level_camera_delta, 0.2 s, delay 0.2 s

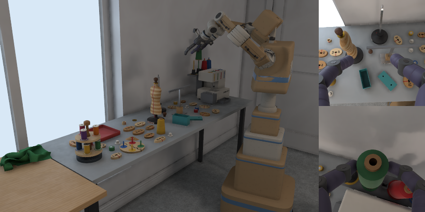R 345 302 2588, -63 71 32, 44 0 90, 38, tips 0 -27 146, 0 28 146. L 194 242 1939, -53 71 46, 66 0 75, 52, tips 0 35 146, 0 -34 146. Base. Camera 721, 0 30 95, 100 0 0

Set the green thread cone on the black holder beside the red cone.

R500551500500500500485t500522492i500467487 L500500500500500500501t500500500i500499500
